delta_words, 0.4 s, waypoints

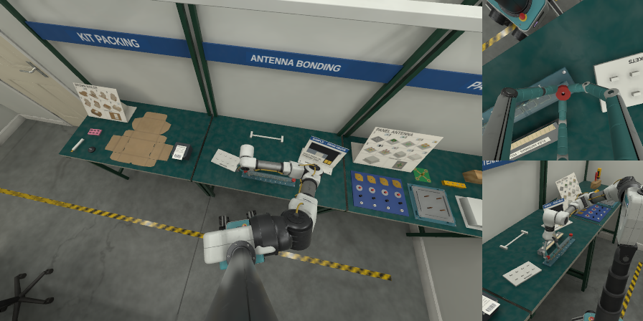R 29 1099 416, 0 100 -1, -33 1 94, 20, tips 0 -16 198, 15 8 199, -14 8 199. Base. Camera 1159, 0 91 41, 100 0 0

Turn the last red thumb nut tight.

R left 2 up 1 cw 61 open 5t500526490i464479481m535483483 B500500500
